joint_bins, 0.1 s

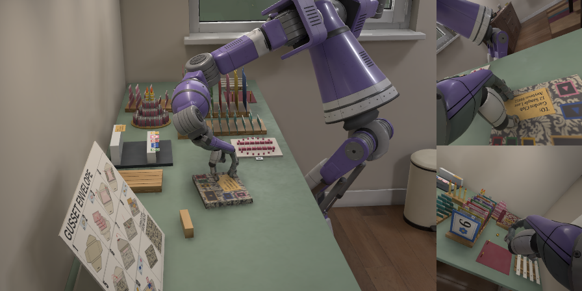R joints 134 97 -95 129 104 -57 -4, 394 -279 282, 2 14 -99, 81 58 10, 0, tips 33 78 94, 29 110 121, 5 40 64, -10 38 59. L joints 87 40 118 76 -99 -102 128, 69 561 32, -1 -2 -100, 30 95 -2, 37, tips 15 -22 124, 23 -71 125, 6 -76 125, -10 -42 58. Torso joints 414. Base. Camera -805 1774 730, 55 -75 -37, -81 -59 -1

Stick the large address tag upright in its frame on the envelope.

128 128 128 128 128 128 128 0 128 128 128 128 128 128 128 128 128 128 128 128 127 132 131 125 128 125 124 104 128 130 129 128 126 128 129 129 128 128 129 133 128 128 128 128
